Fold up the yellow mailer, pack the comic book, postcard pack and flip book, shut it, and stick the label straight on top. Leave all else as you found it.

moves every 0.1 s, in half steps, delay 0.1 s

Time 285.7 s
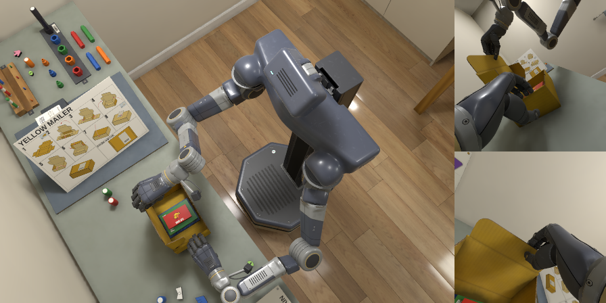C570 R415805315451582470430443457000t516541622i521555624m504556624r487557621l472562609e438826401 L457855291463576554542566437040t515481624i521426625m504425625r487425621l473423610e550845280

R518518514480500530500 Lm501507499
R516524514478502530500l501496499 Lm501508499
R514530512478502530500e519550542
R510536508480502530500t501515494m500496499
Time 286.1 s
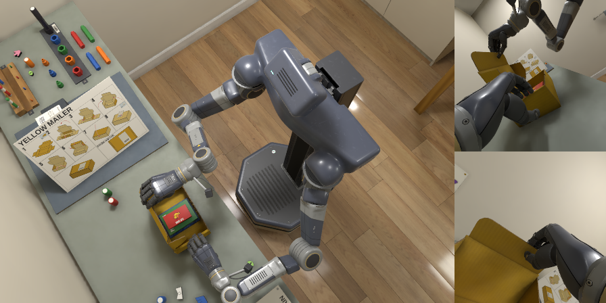C570 R419807317434562458447422467000t516542622i521556624m504556624r488557622l472563609e441837410 L457855291463576554542565437040t515481624i521426625m504425625r487425621l473423610e550845280

R504544504480502528500t501514494r500496498l500496499
R500550502482502526500
R498550500486502520500t501512495i499488496m501493497r500495498
R498546500492502514500t501509497i499491497m501495498r500497499l500499500
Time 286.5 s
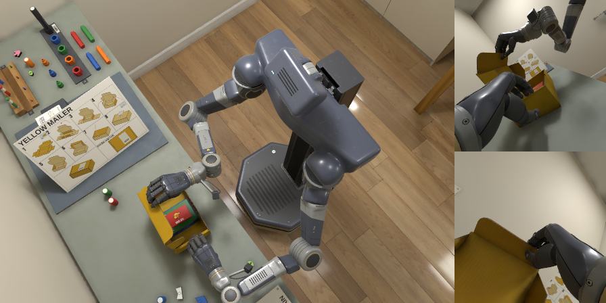C570 R421812319422538451467408480000t516544622i522556625m504557625r488558621l473561609e446847419 L457855291463576554542565437040t515481624i521426625m504425625r487425621l473423610e550845280

R500540502498500504500t500503499i499497499m500498499r500499500l500501500 Li500501500
R502534502502500494500t500501499i500501500m499501500r500502501l500502500e506506508
R500530502506502490500t500500499i500503500m499503500r500504501l500504500
R498530500508502490500t500502499i501500500m500499500r500501500l500501500 Lm500508498
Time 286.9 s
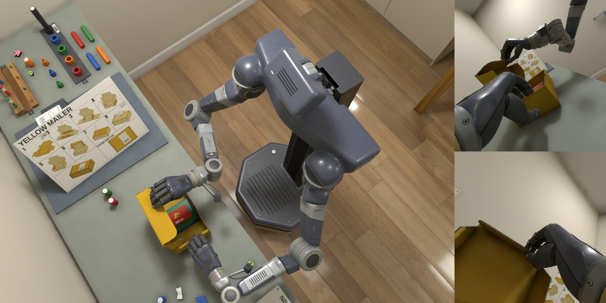C570 R421818319420532449472405483001t516541623i521557625m504558625r487557621l473561609e449851422 L457855291463576554542565437040t515481624i521426625m504425625r487425621l473423610e550845280

R496532498508500488500t500501499i500500499m500499499r500501500l500502500
R492532498508500486500t500498499i500502499m500501499r500504500l500504500
R492532496510500486500t500487500i500510499m501507498r500512500l500510501
R490530496510502486500t500485501i499511500m501507499r500512499 L500510502
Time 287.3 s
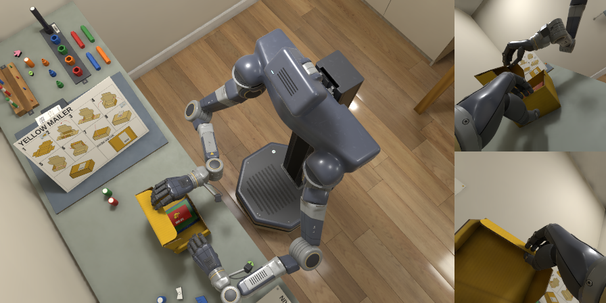C570 R422823319422539451466408479011t515537623i522562625m503565626r487561622l473564609e450852422 L457855291463576554542565437040t515481624i521426625m504425625r487425621l473423610e550845280

R492522496t500483501i499510500r500508499 Li500500501
R494512498504500494500t500492501i498507500m501501499l500503500
R500504502t500498501
R506494506502500496500t500499500i500502500m501499498r500503500l499504500 Li501500500
